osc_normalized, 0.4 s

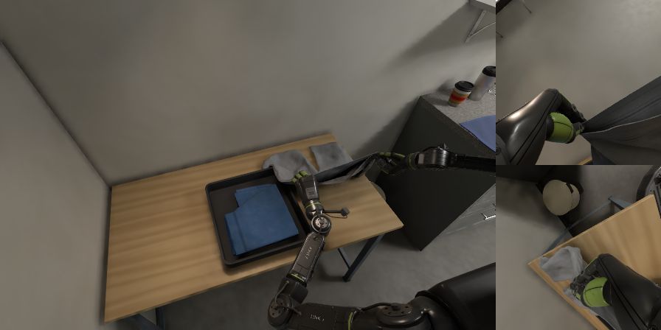R 617 -200 213, 94 31 -17, -16 -5 -99, 0, tips 14 45 123, 22 51 126, 4 51 126, -12 47 122, -27 48 109. L 612 155 210, 86 -9 -50, -50 3 -86, 0, tips 12 -43 123, 21 -48 125, 4 -51 127, -12 -47 122, -27 -49 109. Base. Camera 40 517 1029, 64 -16 -75, -28 -96 -4

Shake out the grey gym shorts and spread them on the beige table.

[0.176, 0.001, 0.000, 0.000, 0.000, 0.000, 1.00, 0.000, 0.000, 0.000, 0.000, 0.000, 0.000, 0.000, 0.000, 0.000, 0.000, 0.000, 0.000, 0.000, 0.000, 0.000, 0.173, -0.006, 0.000, 0.000, 0.000, 0.000, 1.00, 0.000, 0.000, 0.000, 0.000, 0.000, 0.000, 0.000, 0.000, 0.000, 0.000, 0.000, 0.000, 0.000, 0.000, 0.000, -0.183, 0.000, 0.000]
